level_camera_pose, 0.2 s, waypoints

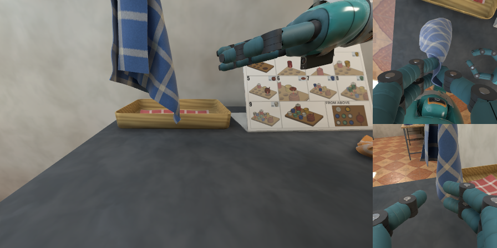R 68 -21 224, -95 26 16, 17 0 99, 20, tips 0 -19 146, 12 18 146, -12 18 147. L -78 -240 254, 1 100 0, 98 -1 20, 0, tips 0 9 147, 12 -4 147, -12 -4 148. Base. Head 0 23. Camera 976, 0 39 92, 100 0 0
R517495306405526516517500599020t500500500i500500500m500500500 L480440313501600500598499520000t500500500i500500500m500500500 B500500500 E500500

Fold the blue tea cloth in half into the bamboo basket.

Rt500500499m500500499 L480440313501600500594499534000t500486493i500510495m500511495
